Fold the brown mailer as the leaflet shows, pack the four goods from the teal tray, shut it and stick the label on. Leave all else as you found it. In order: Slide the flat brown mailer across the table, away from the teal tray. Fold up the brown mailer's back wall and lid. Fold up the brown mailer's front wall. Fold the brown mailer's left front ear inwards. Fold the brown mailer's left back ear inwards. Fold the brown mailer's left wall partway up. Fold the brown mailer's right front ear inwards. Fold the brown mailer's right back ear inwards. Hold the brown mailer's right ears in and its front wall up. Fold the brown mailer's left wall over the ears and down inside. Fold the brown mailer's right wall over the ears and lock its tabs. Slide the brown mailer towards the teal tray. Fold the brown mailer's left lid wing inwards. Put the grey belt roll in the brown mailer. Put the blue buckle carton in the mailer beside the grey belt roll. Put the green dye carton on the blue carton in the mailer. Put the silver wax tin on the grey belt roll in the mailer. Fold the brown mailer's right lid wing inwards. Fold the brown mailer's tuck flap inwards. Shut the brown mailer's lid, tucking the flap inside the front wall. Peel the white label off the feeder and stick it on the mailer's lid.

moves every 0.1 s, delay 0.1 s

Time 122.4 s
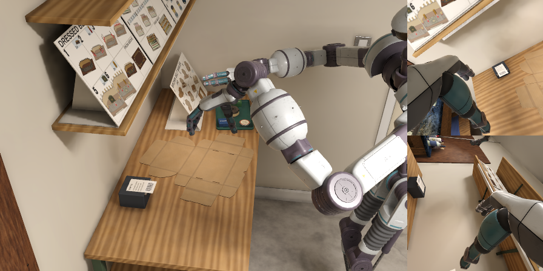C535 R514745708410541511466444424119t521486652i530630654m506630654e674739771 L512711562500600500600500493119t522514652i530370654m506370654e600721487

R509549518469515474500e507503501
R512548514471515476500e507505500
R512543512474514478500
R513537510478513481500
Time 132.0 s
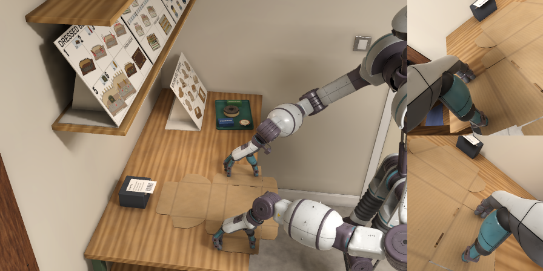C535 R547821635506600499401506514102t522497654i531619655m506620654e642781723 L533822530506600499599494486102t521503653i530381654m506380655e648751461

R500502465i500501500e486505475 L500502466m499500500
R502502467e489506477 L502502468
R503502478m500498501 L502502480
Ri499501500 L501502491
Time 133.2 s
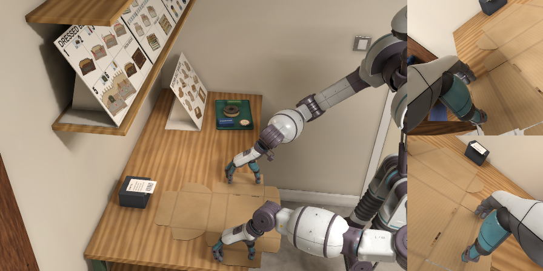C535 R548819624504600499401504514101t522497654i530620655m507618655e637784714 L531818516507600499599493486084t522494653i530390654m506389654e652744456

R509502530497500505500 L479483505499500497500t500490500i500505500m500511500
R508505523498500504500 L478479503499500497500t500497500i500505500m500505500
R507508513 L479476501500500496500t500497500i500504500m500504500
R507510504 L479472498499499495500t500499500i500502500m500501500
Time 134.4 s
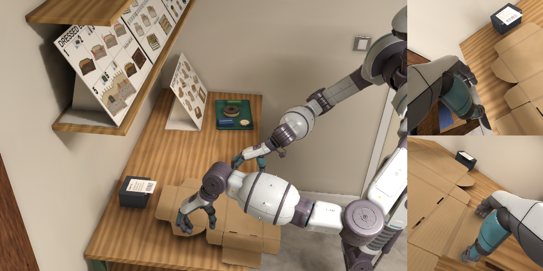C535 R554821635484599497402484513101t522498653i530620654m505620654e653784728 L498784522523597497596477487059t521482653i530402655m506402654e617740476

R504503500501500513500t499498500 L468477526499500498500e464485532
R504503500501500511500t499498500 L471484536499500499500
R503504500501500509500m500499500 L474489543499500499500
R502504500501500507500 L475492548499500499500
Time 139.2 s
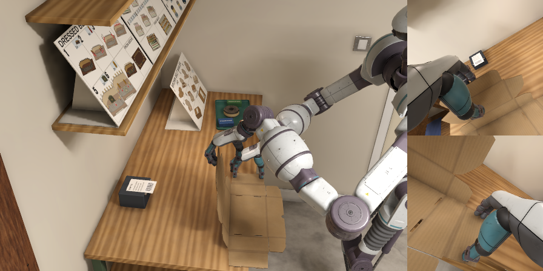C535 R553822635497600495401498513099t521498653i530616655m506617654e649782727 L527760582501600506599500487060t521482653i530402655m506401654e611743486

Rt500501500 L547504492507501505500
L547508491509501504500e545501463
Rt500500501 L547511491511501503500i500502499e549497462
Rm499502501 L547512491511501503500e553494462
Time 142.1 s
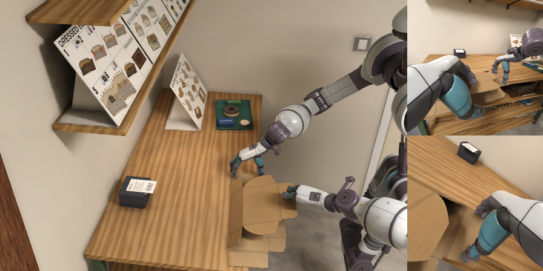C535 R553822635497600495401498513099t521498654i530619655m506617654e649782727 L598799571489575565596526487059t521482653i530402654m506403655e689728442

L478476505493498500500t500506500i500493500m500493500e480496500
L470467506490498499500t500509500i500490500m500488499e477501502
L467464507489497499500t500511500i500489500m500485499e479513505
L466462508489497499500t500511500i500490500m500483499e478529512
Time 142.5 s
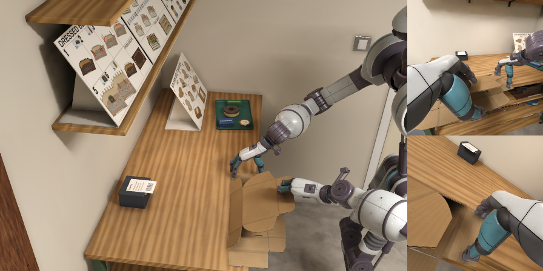C535 R553822635497600495401498513099t521498654i530619655m506617654e649782727 L589790572488581557596524487075t521489653i530394654m506393654e681730443

L464460508488497500500t500511500i500490500m500483499e475544519
L462462508488498499500t500508500m500489500e469557528
L459466509487498498500i500496500m500500501e458566540
L456470510487498498500m500506501e448567551
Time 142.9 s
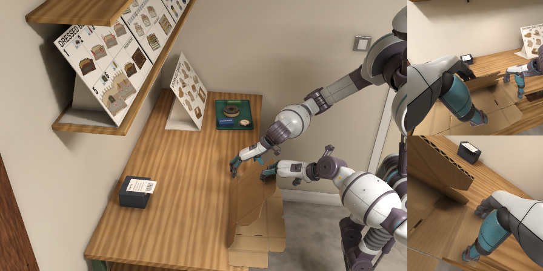C535 R553822635497600495401498513099t521498654i530619655m506617654e649782727 L576776574487589545597521487101t521501653i530383654m506375653e673744450

L453474510486497498500e441560560
L452478510486497497500e436546562
L450479510487498496500e432521554
L449484510487498495500
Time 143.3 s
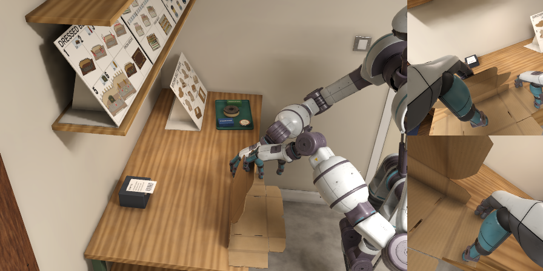C535 R553822635497600495401498513100t521498654i530619655m506617654e649782727 L559765577489595528598515486101t521503653i530382654m506381654e650767472

L446488510488498495500
R501506500 L446490509490499494500
R501503500 L447490509492499494500
R500497500 L450487507494499494500e454476528
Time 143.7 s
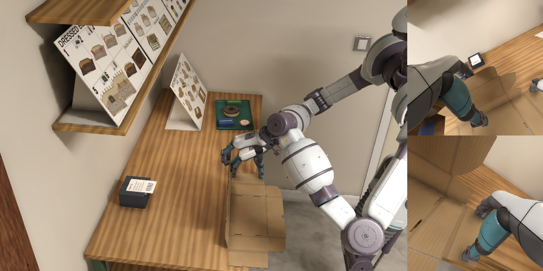C535 R553822635497600495401498513099t521498654i530619655m506617654e649782727 L536759581499599511599503486100t521503653i530382654m506381654e619763492

R500488499500499500500i500499500 L456482505495500495500e460470520
R500480496500497500500t500499499i500500499m500501500 L465479500497501497500e470472513
R500477491500493501500 L481483494498502499500
R500480486500489501500i500501500 L496493487499503500500
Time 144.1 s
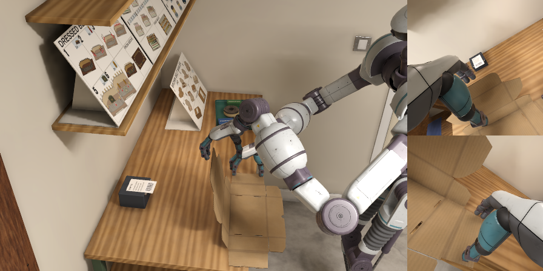C535 R553818634497600495401498512100t521498654i530618655m506619654e648781728 L521752583505600505599496485100t521503653i530382654m506381654e607754498

R500482482500485502500 L509501480499504501500
R500484479501482502500 L517506476499505502500
R499489481500485502500 L517509479500505502500
R499494490500492500500 L509505488
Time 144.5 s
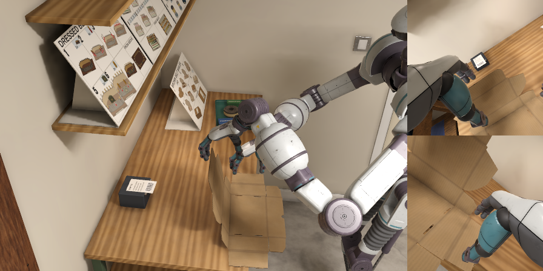C535 R553810628495600496400495492102t521497653i530619655m506619654e643778729 L522751576505600502598496480100t521502653i530382654m506381654e610752493

hold
R500501501
R500502501499500500500 L499501502499500499500
hold
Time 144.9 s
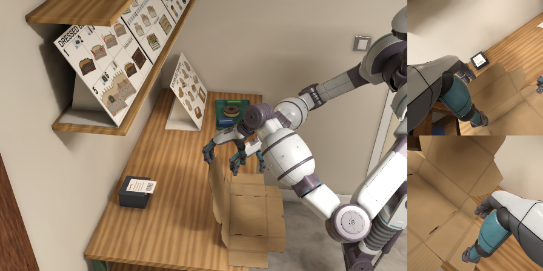C535 R552808625495600496401495485102t521497653i530619655m506619654e642777728 L525752573503600503597497477100t521502653i530382654m506381654e614753489

hold
L500501499
hold
R500500500 L500500500
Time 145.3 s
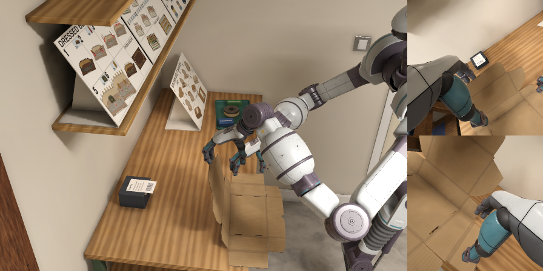C535 R552808625495600495401494485102t521497653i530619655m506619654e642777729 L525752573504600502597497477100t521502653i530382654m506381654e613753489

R500498496500497500500 L503501496500501500500
R500494491500492501500 L507503490500503500500
R500491484501487502500 L513506483500505501500
R500488480501483502500 L518508478500506501500
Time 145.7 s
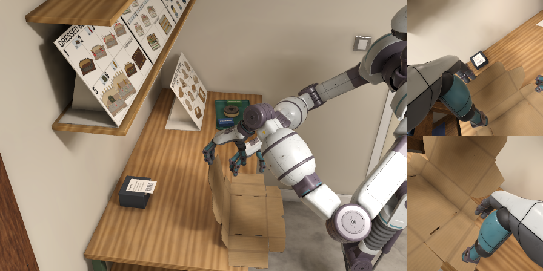C535 R552807623495600495402494480102t521497653i530619655m506619654e641776729 L526752571504600502597497475100t521502653i530382654m506381654e615753487

R499486477500481502500 L520508475500506502500
R499485478500481502500 L520509475500506502500
R498487479500482502500 L521510476499506502500
R498489479500482502500 L523512478500506502500
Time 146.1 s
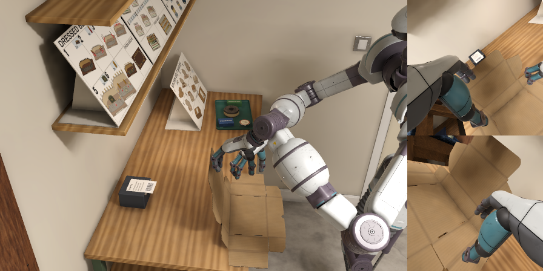C535 R552802615493600495410491457102t521497653i530619655m506619654e635772728 L533755561501600501595499467100t521502653i530382654m506381654e626753477

R497494481501484501500 L527518480501504504500
R495498483501486501500 L532526482502502506500
R495503485502488501500 L534529485503501507500e556489465
R494505488502490501500 L533529488504501507500e556483466
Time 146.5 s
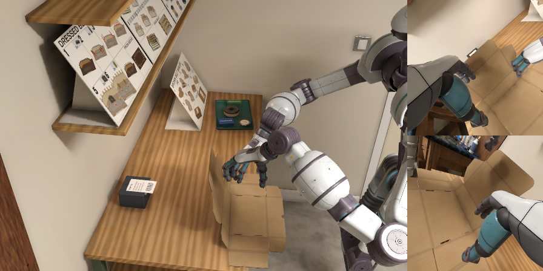C535 R551799607491600495423490437102t521497653i530619655m506619654e629768726 L543763553495600501592505462100t521502653i530382654m506381654e643752464

R495506489502491501500 L531528491504500508500
R495507491501492501500 L530529493503500507500
R495506491501493501500 L528527493503500506500
R494505492501494501500e491495496 L526524492503500506500
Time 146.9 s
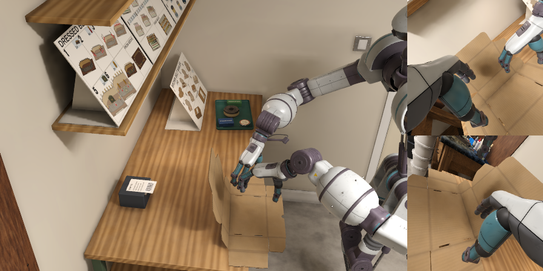C535 R548801602490599497432491427102t521497653i530619655m506619654e625766723 L556774549484599506591517462100t521502653i530382654m506381654e665746453

R496505492502494501500 L525523492503500506500
R496505493502494501500 L524522493503500506500
R496504492501494501500 L522521494502500506500
R496504493501494501500 L522521494502500505500
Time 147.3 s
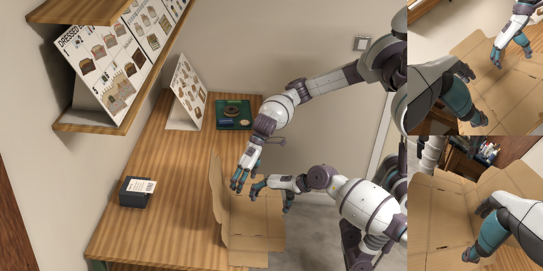C535 R546803599489599498439492421102t521497653i530619655m506619654e622764721 L566783547476596510589526463100t521502653i530382654m506381654e681739446

R496505493501494500500 L522521494502500505500
R496504493501494500500 L522520494502500505500
R496505493502494501500 L522521494502500505500
R497505492502494501500 L524523493502500506500
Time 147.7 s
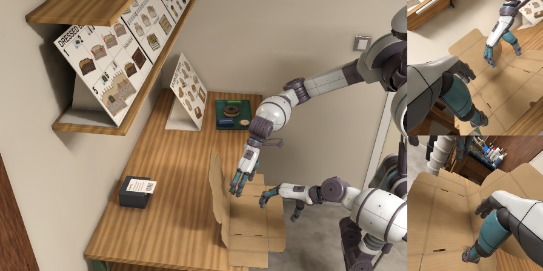C535 R545805596489599499446493416102t521497653i530619655m506619654e619763719 L574791544468594513587534464100t521502653i530382654m506381654e694739445

R496505490502493501500 L528526492503500507500
R495506490502492501500 L531530491503500507500
R494507489502491501500 L535533490503500508500
R493508488502490501500 L538536489504500509500
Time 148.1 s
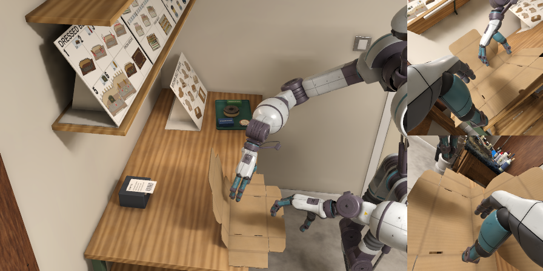C535 R543807593487599501455495411102t521497653i530619655m506619654e615762715 L585801541460590517583544465100t521502653i530382654m506381654e716746451

R493508487503489502500 L541538489504500510500
R494506488502491502500 L536534491504500509500
R497504493501495501500 L522521495
hold
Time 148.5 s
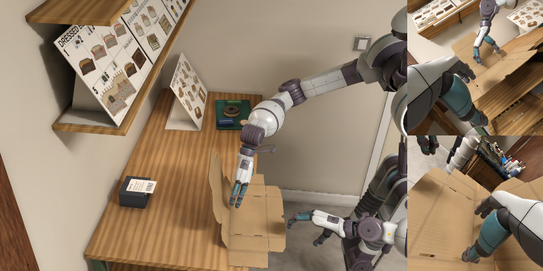C535 R540810587484599502468497405102t521497653i530619655m506619654e611760710 L599815537448583522576556468100t521503653i530382654m506381654e745755466

hold
R499501500
L500500500500500500500
hold
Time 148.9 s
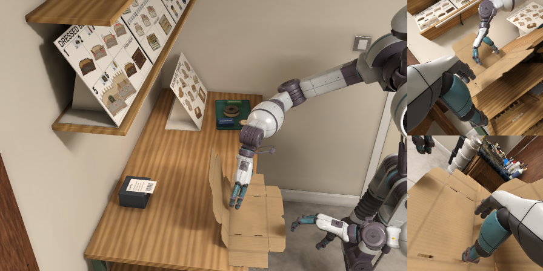C535 R539810587484599502469497405102t521497653i530619655m506619654e611760709 L601817537447582522576557468100t521502653i530382654m506381654e747755468

hold
R501499499
hold
hold
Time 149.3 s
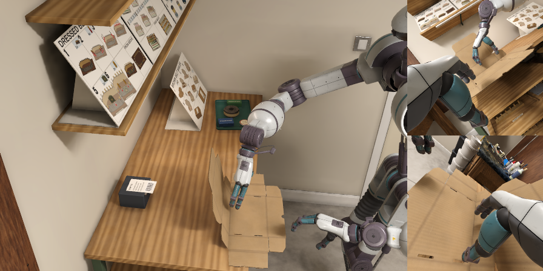C535 R540810587484599502469497405102t521497653i530619655m506619654e611760709 L601817537447582522575557468100t521502653i530382654m506381654e748755468

R501500500
hold
Rt500502500m500499500
R501503500500499500500t500506500i500496500m500496500 L500509504501499504500
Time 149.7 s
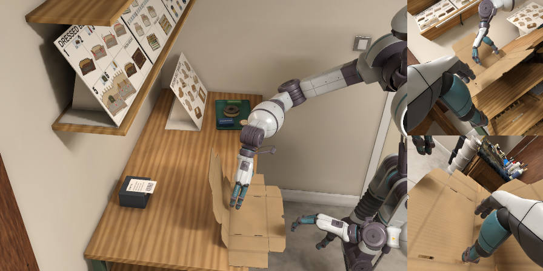C535 R540810587484599502469497405102t521497653i530619655m506619654e611760709 L601817537447582522575557468100t521502653i530382654m506381654e748755468

R502506499t500507500i500495500m500495500 L500523510503498509500
R503509499500498500500t500506500m500495500 L502534516505496514500
R504509499i500495500m500495500 L502537519506496516500e526554577
R504510499500498500500t500503500i500499500m500499500 L502538520506495517500e516549576
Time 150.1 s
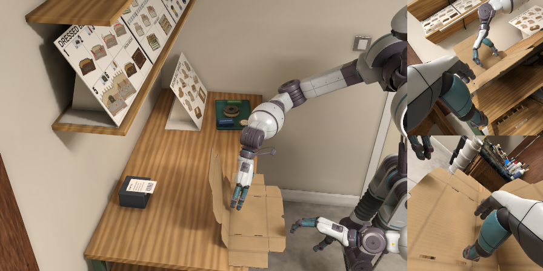C535 R541812586484599502471497404090t521504653i530615655m506614654e611761709 L601824540438575524569566472100t521502653i530382654m506381654e754768483

R504510499t500511500i500494500m500497500 L500539520506496517500e506543570
R504511498t500501500i500498500 L499540519506496516500
R503509498500499500500 L498538519505496515500
R503510498500498500500 L495533518505496513500
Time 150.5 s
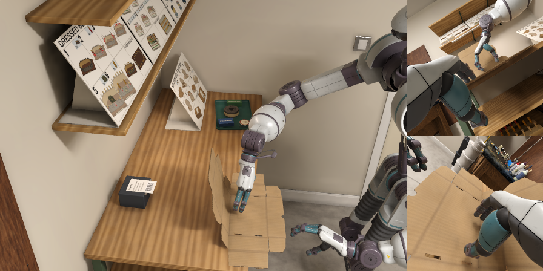C535 R542816586484599502472497404079t522511653i530610655m506611654e612763709 L600839548420555525552583482100t521502653i530382654m506381654e758786513

R502510499 L487524516503497509500
R501507500 L478514513502499504500
R500507500 L472508511
R500507500 L474504509
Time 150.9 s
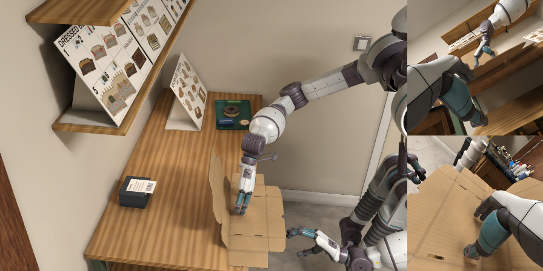C535 R543820586484599501474497404083t521507653i530610655m506610654e613764708 L594849555412542524540591489100t521502653i530382654m506381654e748799529

R501507499 L480500507
R501506500 L489497504
R501508500 L498494502
R501509501t501500501 L502493500
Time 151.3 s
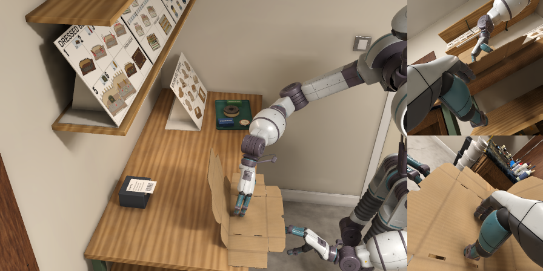C535 R543822585484599501474497404084t521506653i530610655m506610654e614764708 L587849557413542524541591489100t521502653i530382654m506382654e744801530

hold
Rt502500501
hold
Rt503499500i501500500 L498499500
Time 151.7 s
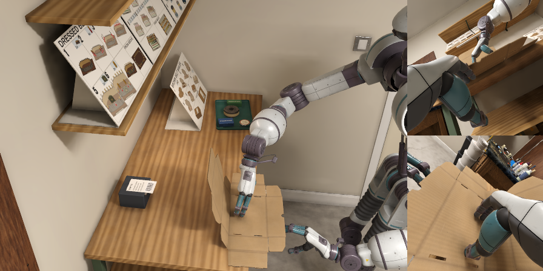C535 R543822585484599502474498404083t520506653i529610655m506610654e613764707 L588848557413543524541591489100t521502653i530382654m506383654e745800529

hold
Rt504499500
Ri502500500 L498498500m500498500
L501488499499500497500
L503475499498500493500
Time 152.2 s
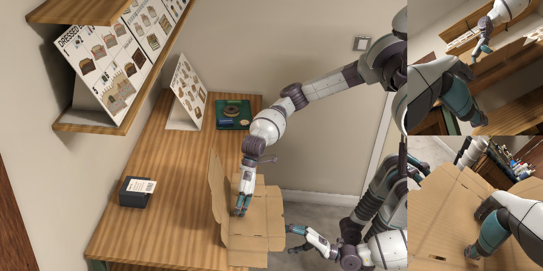C535 R543822585484599502474498404084t520506653i529610654m506610654e613765707 L588847557413542524541591489100t521502653i530382654m506383655e745800529

Rt504500500 L502465499497500490500
Rt504500501 L500462499497500489500
L495463498496500487500m499495499
Rt505500501i501500501 L490465499496500485500m499494499
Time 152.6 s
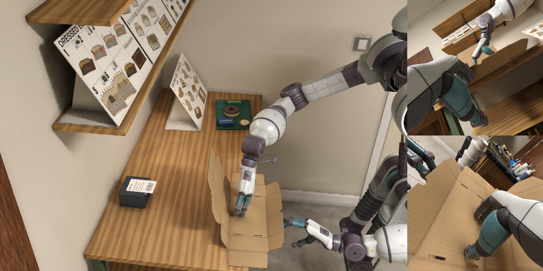C535 R543822585484599502474498404084t520506653i530610654m506610654e613765707 L589836557419554522552584486099t521502653i530382654m506385655e751795522

L485468500496500484500m499493499
Rt505499500 L483473500495500483500m500492499
Rt504498500i501501500 L480478500495500483500
Rt502503500i500498500m500498500 L476481501495500482500m500493499
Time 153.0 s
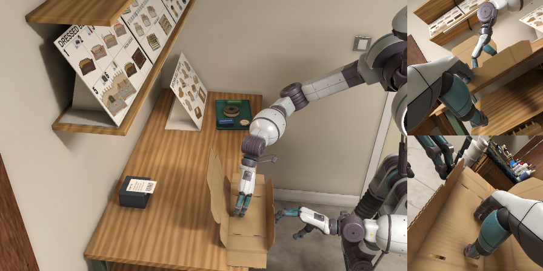C535 R543821585484599502474498403083t521506654i530610655m506610654e613764707 L585825557433572518570569481099t521502653i530382654m505383654e746790506

Rt501508500i500494500m500497500 L474487502495500482500m500494500
Rt501510500i500493500m500497500 L472493501495500482500
Rt502507500i500494500m500499500 L475498501496500484500
Rt502505500i501496500 L479501501496500486500
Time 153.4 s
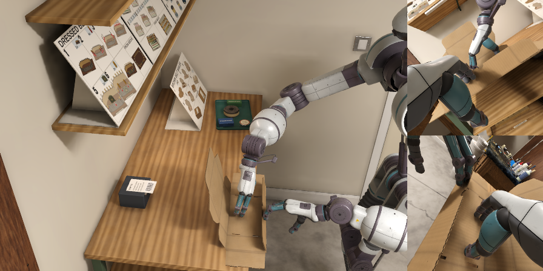C535 R543822585484599502474498404081t520507653i529610655m506608654e613765707 L577820557453587513584549478100t521502653i530382654m506381654e725790490

Rt502502500i501498500m500501500 L489503500498501493500
Ri501499500 L498503499500501500500
Rt502501500m500502500 L510503499503500508500
Ri501500500 L519503499504500514500
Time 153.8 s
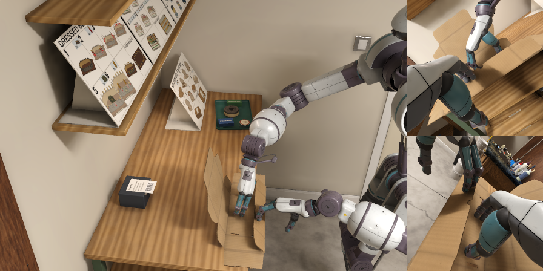C535 R543822585484599502474497404080t519507653i529608654m506608654e614765707 L573820557463592510589539476101t521502653i530382654m506380654e714789485

Rt502500500 L524507498505500517500m500498501
Ri501501500 L525511498505500518500
L522516497505500518500m500500501
L520519495504500517500m501501500
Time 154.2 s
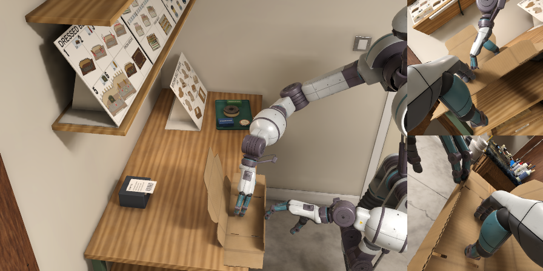C535 R543822585484599502474497404081t519507653i529609654m506609654e614765707 L581820557444581515579558479102t521502653i530382654m505378655e736789496

L516516484503500513500m501502500
Rt502499501 L512510472502500508500m500503499
L507504461
L504500456500500500500
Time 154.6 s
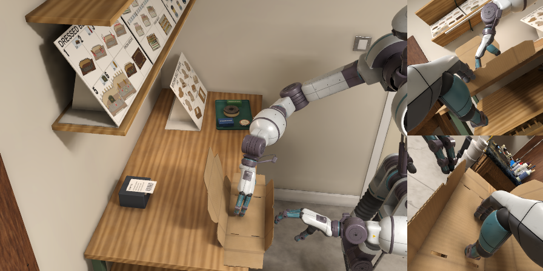C535 R543822586484599502474497404081t519508653i529609654m506609654e613765707 L587825551430569519566573482101t521502653i530382654m506380655e750788504

L502499468
L501500486
hold
hold
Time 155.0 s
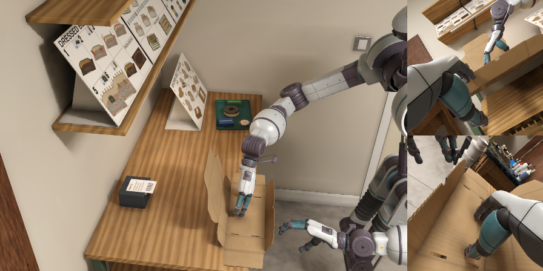C535 R543822585484599502474498404081t519507653i529608654m506609654e613765707 L588824539430569519566573482100t521502653i530382654m506381654e751781496

hold
L497499494501500493500
L496497488503500486500
R500509501 L495495484504500482500
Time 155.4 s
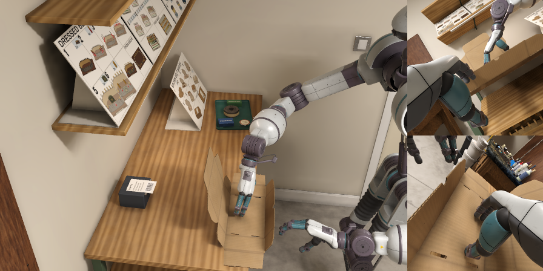C535 R543822585484599502474498404081t519508653i529609654m506609654e613765707 L589824539432571519568571482100t521502653i530382654m506381654e750781494

L496497485504500481500
L495496486503501482500
L495496486503501482500e460456444
L495496485503500482500
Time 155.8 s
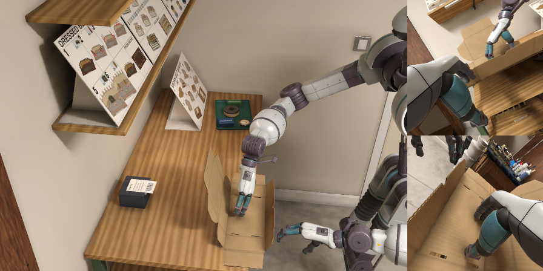C535 R543822585484599502474498404081t519507653i529608654m506609654e613765707 L588823533452584524584552485100t521502653i530382654m506381654e738767472

L493497485503500482500
L488496489503501485500
L481495493502501489500
L473492499501500493500
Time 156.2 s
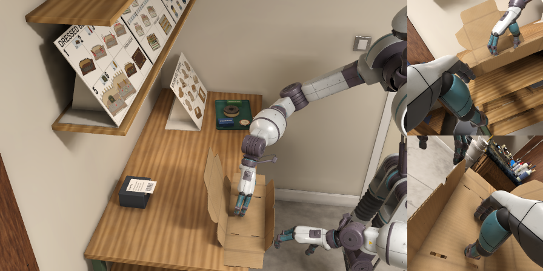C535 R543822585484599502474498404081t519507653i529608654m506609654e613765707 L586822528473592528594531486100t521502653i530382654m506381654e720749453

L466488505
L465488513
L468491520
L477495528
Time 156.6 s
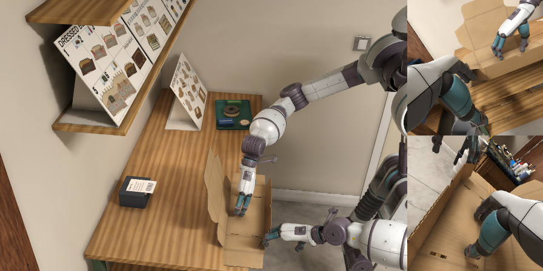C535 R543822585484599502474498404081t519507653i529608654m506609654e613765707 L575818529479593529596525486100t521502653i530383655m506382654e704746449

L486499533
L500503537i500498500
L510506537
L519511533i501498500e514527519
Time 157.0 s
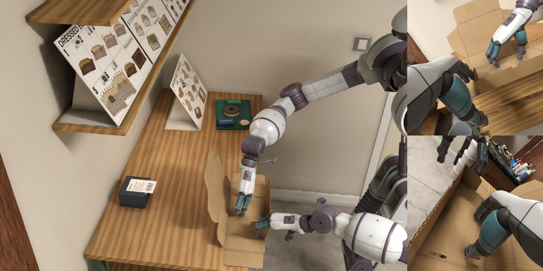C535 R543822585484599502474498404081t519507653i529608654m506609654e613765707 L569817544479593529596526486100t521502653i529382655m506381654e699762458

L522513527
L515510515i501500500
L506505506
Li500502500
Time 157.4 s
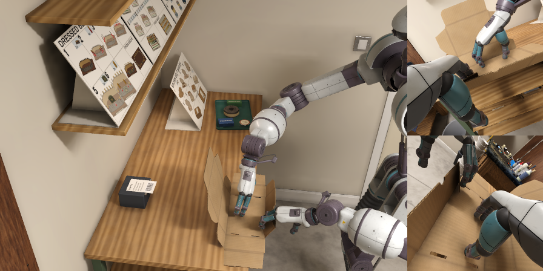C535 R543822585484599502474498404081t519507653i529609654m506609654e613765707 L576821553479593529596526487101t521502653i530380654m506381654e704768463

L499501500
hold
L499500499i500502500
L491494489
